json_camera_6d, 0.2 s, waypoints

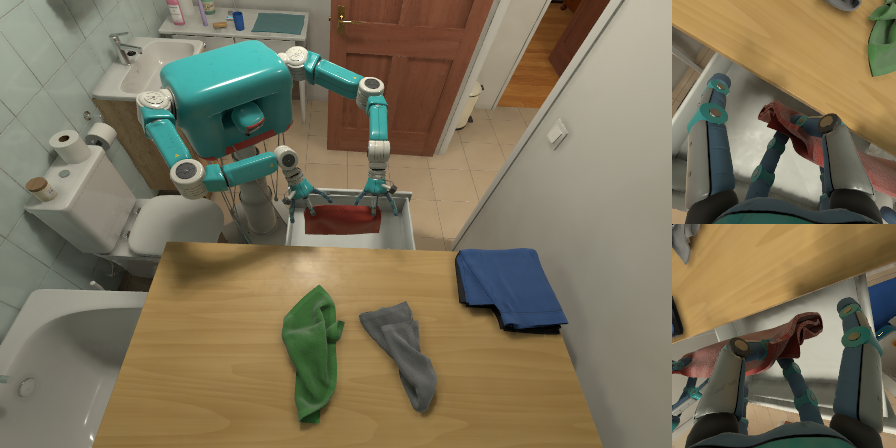R -87 -47 1149, 34 76 55, -34 -44 83, 2, tips 0 -18 122, 75 0 122, 0 -3 121, -76 0 122. L 137 -45 1156, -1 91 41, -24 40 -89, 3, tips 0 18 123, 75 0 122, 0 1 123, -76 0 122. Base. Camera 1881, 4 -57 -82
{"right": {"position": [-0.087, -0.047, 1.149], "rotation": [-0.877, 0.469, -0.105, -0.337, -0.445, 0.830], "gripper": 0.002, "thumb": [0.000, -0.018, 0.122], "index": [0.075, 0.000, 0.122], "middle": [0.000, -0.003, 0.121], "ring": [-0.076, 0.000, 0.122]}, "left": {"position": [0.137, -0.045, 1.156], "rotation": [0.971, 0.110, -0.210, -0.237, 0.399, -0.886], "gripper": 0.003, "thumb": [0.000, 0.018, 0.123], "index": [0.075, 0.000, 0.122], "middle": [0.000, 0.001, 0.123], "ring": [-0.076, 0.000, 0.122]}, "base": [0.000, 0.000, 0.000]}

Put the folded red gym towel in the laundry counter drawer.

{"right": {"position": [-0.091, -0.030, 1.170], "rotation": [-0.878, 0.470, -0.085, -0.324, -0.456, 0.829], "gripper": 0.000, "thumb": [0.000, 0.004, 0.110], "index": [0.076, 0.000, 0.122], "middle": [0.000, -0.028, 0.097], "ring": [-0.075, 0.000, 0.122]}, "left": {"position": [0.134, -0.027, 1.178], "rotation": [0.975, 0.097, -0.202, -0.223, 0.392, -0.892], "gripper": 0.000, "thumb": [0.000, -0.004, 0.110], "index": [0.076, 0.000, 0.122], "middle": [0.000, 0.030, 0.098], "ring": [-0.075, 0.000, 0.122]}, "base": [0.000, 0.000, 0.001]}
